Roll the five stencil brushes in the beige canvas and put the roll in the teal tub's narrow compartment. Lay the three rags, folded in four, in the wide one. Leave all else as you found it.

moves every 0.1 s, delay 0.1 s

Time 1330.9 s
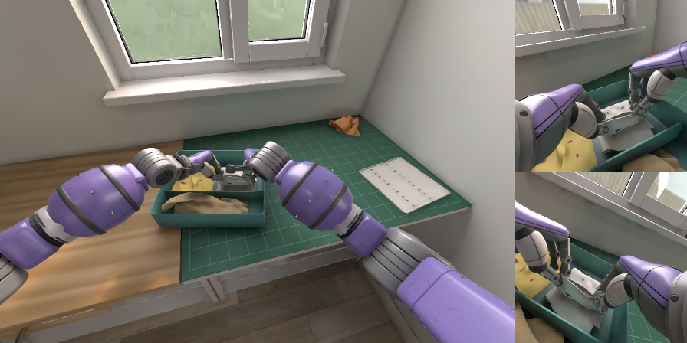C544 R492613360479597514495485599000t514539626i519553626m504553626r487547622e560583279 L471613359543590509492514401000t515460625i522449626m506448627r487453621e402572271 E502545

R501502499499501499500
hold
hold
R502502499 L500501499
R502504498 L500503498
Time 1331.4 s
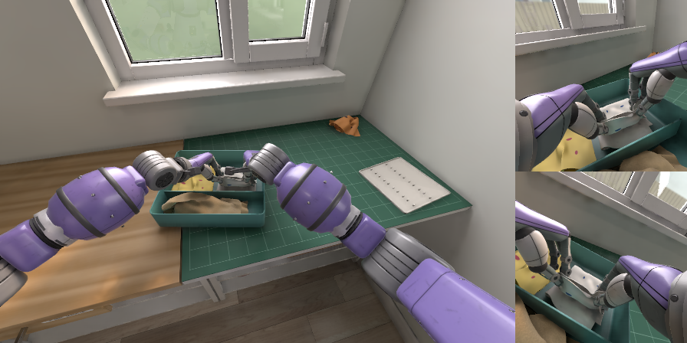C544 R492614359480597513495486599000t514539626i519553626m504553626r487547622e559583279 L471614358543590509492514401000t515460625i522449626m506448627r487453621e402572270 E502545

R501506496 L500505497
R501508495500500499500 L499506497500500501500
R501508495 L500506497
R502508495500500499500 L500506496500500501500
R502507496 L500505497
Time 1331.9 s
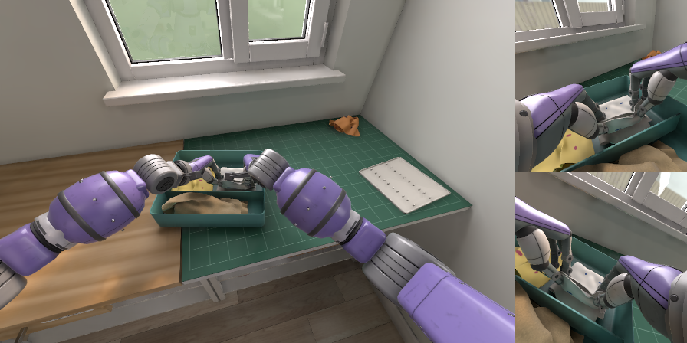C544 R492616357481597513495486599000t514539626i519553626m504553626r487547622e560585278 L471616357542590510492514401000t515460625i522449626m506448627r487453621e402573269 E502545

R501505497 L500504498
R501503499 L500502499
hold
R502501500
hold
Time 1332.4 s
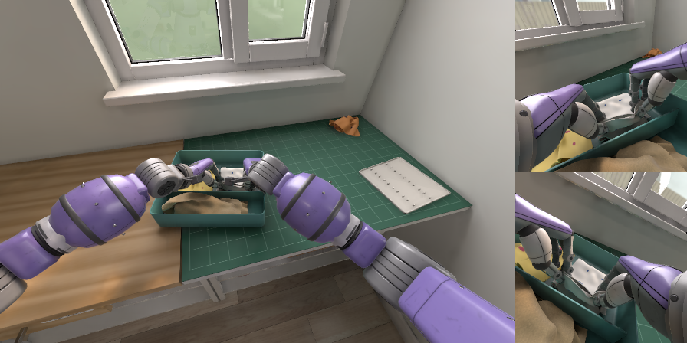C544 R492618356481597513495486599000t514539626i519553626m504553626r487547622e560586277 L471618356542590510491514401000t515460625i522449626m506448627r487453621e402574268 E502545

Rr500501500 Lt504466483
R501500501499500499500t502516495i501492497m500497498r500505500 L500499500499500500500t503476489i497515493m498507495r500495501
Rt502502498i502503499m500506499r500512500 L500499501t501495496i498499498m498495498r500489501
R501499501t501492498i501511499m500511499r500515500 L500498501499500500500t500509499i500489500m498490498r500487501
R501499501499500500500t500489498i500514500m500511499 L500499501t501512500i502488499m500488499r501491500
R500498501499500500500t500489499i500510499m500507500r500508500 L500498501499500500500t501513502i502488500m500490501r500492499
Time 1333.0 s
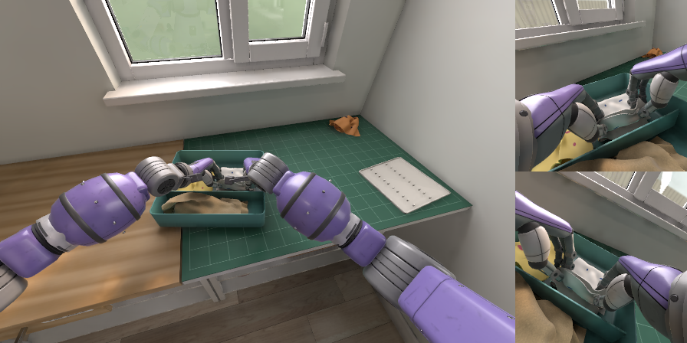C544 R493618356482598512495487599008t515536624i521559625m504560625r487560622e560585277 L471618356542590509492513401006t515463623i520442625m504442624r487442622e402574269 E502545

R500498501499500500500t500495500i500503499m500502500 Lt500506501i500495500m500496501r500494499
R499498501499500500500i500498500 L501498501499500500500t500501500i500499500r500496500
R500498501 Lt500499500i500502500
R500499501499500500500 L500498501499501500500
R500499501 Li500501500
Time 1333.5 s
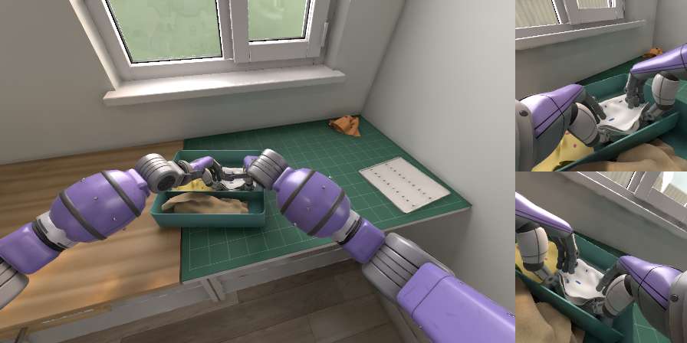C544 R493617357482598510495489599021t515529624i521564626m504564625r487565622e559584278 L471617357542591507492512401021t515471624i521435625m504435625r488435622e402573270 E502545

R499499500499500500500 L500499501499500500500
hold
R500500500
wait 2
R501498499499500500500 L499498498499500501500
R501495497498500500500 L498495497498500501500
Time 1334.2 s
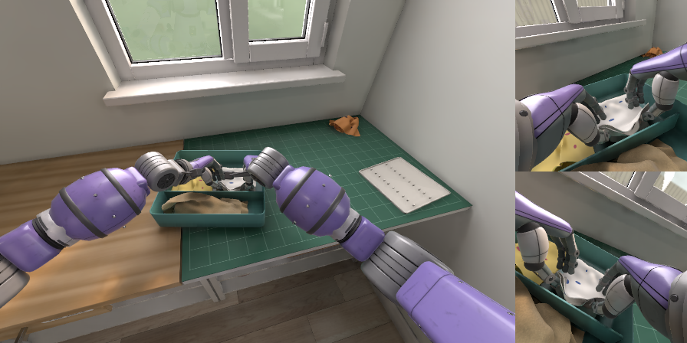C544 R493617357482598509495490599020t515529624i521564626m504564625r487565622e559584278 L471617357542591506491511401020t515471624i521436625m504435625r488435622e402573270 E502545

R502492495498500500500e505495503 L498492496498500500500
R503490494498500500500 L497491494497500500500
R504490494498500500500 L496490493
R504490493498500500500 L497489493
R503490493 L497489493499500500500
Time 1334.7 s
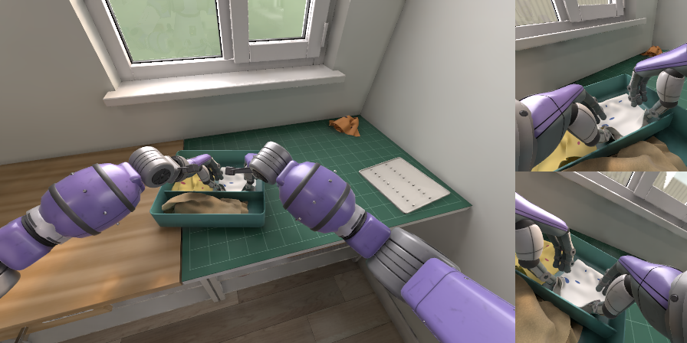C544 R494613354482598506495493600020t515529624i521564626m504564625r487565622e561583279 L470613354541591502491507401020t515471624i521436625m504435625r488435622e400571270 E502545

R503489493 L496489493
R504489494 L496489495501500500500
R505489494501500501500 L496489495502500501500
R505489495503500501500 L496489495502500501500
R505489495503500501500 L495489495502500501500
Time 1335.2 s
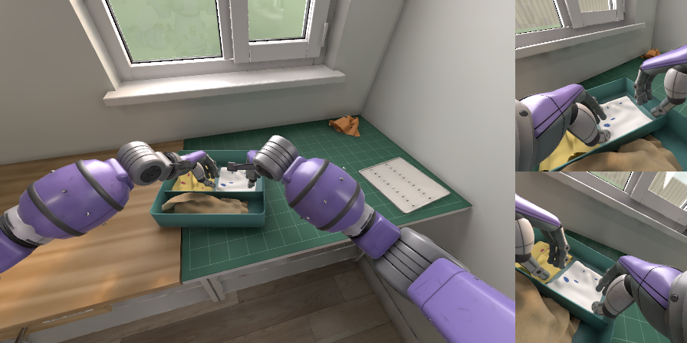C544 R496608351481598506495493600020t515529624i521564626m504564625r487565622e564582279 L468607351540591503491507401020t515471624i521436625m504435625r488435622e396568268 E502545

R505488495502500501500 L495489496503500501500e492492496
R504488495502500501500 L495489496503500501500
R504489495502500501500 L496489496503500501500
R505489496502500501500 L496490495
R504491496502500501500 L496492496502500500500
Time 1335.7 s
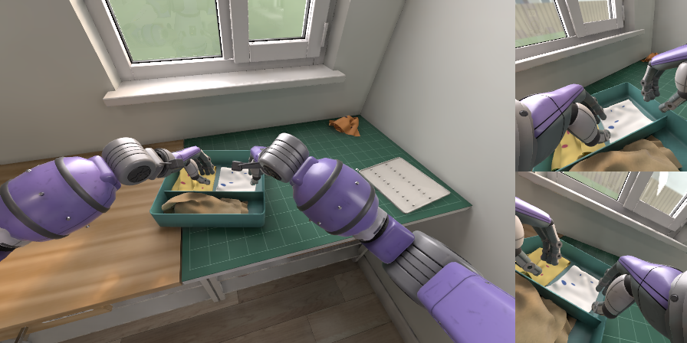C544 R498601348480597510495488599020t515529624i521564626m504564625r487565622e568582277 L465601349539592508491512401020t515471624i521436625m504435625r488435622e393565266 E502545

R502494497 L497494498
R501497499 L499497499
hold
hold
hold
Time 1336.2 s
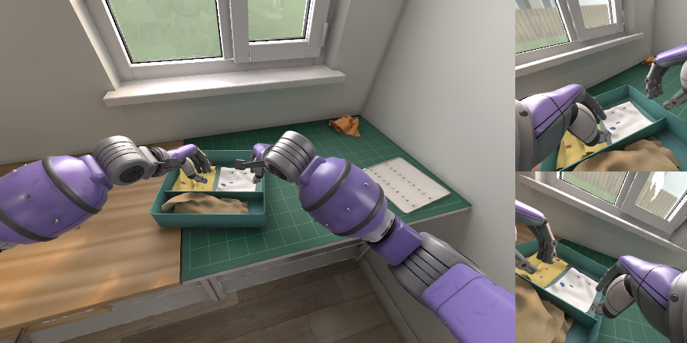C544 R499599347479597512495487599020t515529624i521564626m504564625r487565622e569582277 L464599348539592510491514401020t515471624i521436625m504435625r488435622e391563264 E502545

B501499501
B504495503
B508489506
B513483510
B518478513
B522474516
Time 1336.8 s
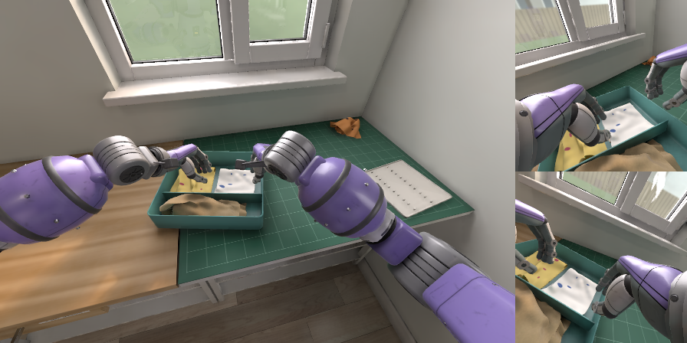C545 R501602345479597512494487599020t515529624i521564626m504564625r487565622e572586276 L466602346539592510492514401020t515471624i521436625m504435625r488435622e394567261 E502545

B525470518
B528466521
B530465522
B531463523
B531463522
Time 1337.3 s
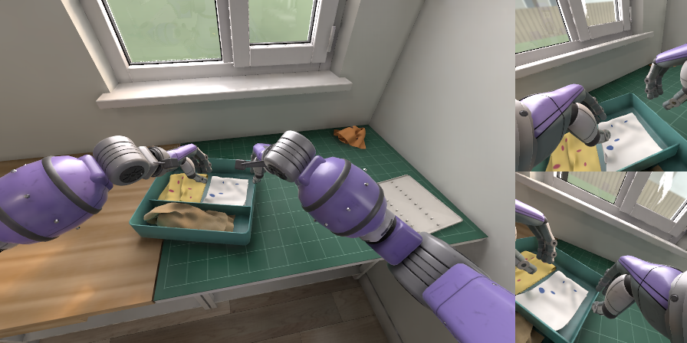C544 R496595351479597512493487599020t515529624i521564626m504564625r487565622e567579282 L460595351539592510493514401020t515471624i521436625m504435625r488435622e389560267 E502545

B531463522
B529466521
B527468520
B524471518
B522474516
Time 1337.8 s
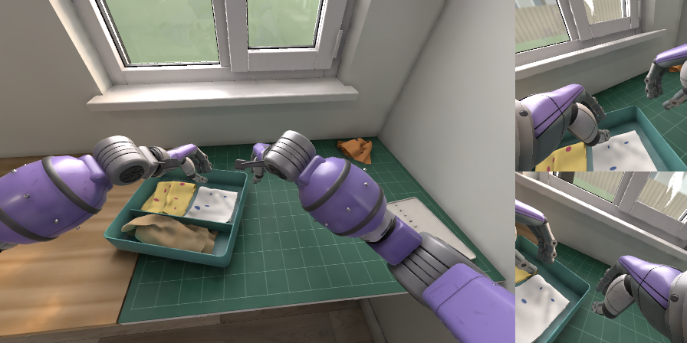C545 R499600349479597512493487599020t515529624i521564626m504564625r487565622e570583280 L464600349539592510493514401020t515471624i521436625m504435625r488435622e392564264 E502545

B518478514
B513484510
B509489506
R498499498501500500500 B504495503
hold
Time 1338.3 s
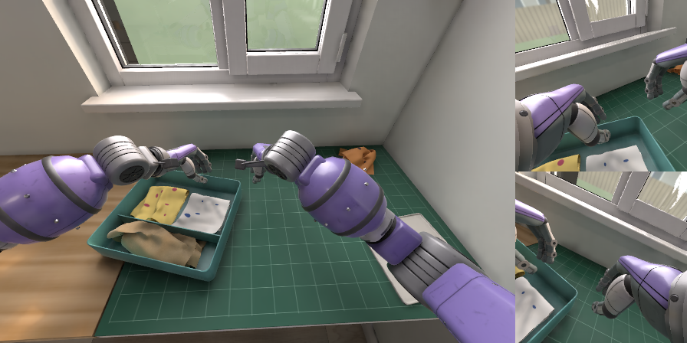C545 R498599347479597512493487599020t515529624i521564626m504564625r487565622e569582278 L463599347539592510493514401020t515471624i521436625m504435625r488435622e391563262 E502545

hold
hold
hold
hold
R507500501502502499500t500496500i500505499m500505500r500505500
